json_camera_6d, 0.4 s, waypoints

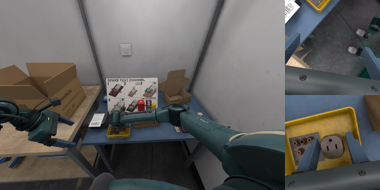R -135 220 664, -1 47 88, 100 -4 3, 46. L -306 162 405, 38 58 72, 53 50 -69, 110. Camera 1412, 0 -81 -59
{"right": {"position": [-0.135, 0.220, 0.664], "rotation": [-0.050, -0.880, 0.473, 0.999, -0.040, 0.031], "gripper": 0.046}, "left": {"position": [-0.306, 0.162, 0.405], "rotation": [0.755, -0.645, 0.120, 0.533, 0.495, -0.686], "gripper": 0.110}}

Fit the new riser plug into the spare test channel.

{"right": {"position": [-0.123, 0.185, 0.616], "rotation": [-0.050, -0.881, 0.470, 0.999, -0.039, 0.034], "gripper": 0.058}, "left": {"position": [-0.306, 0.162, 0.405], "rotation": [0.755, -0.645, 0.120, 0.533, 0.496, -0.686], "gripper": 0.110}}
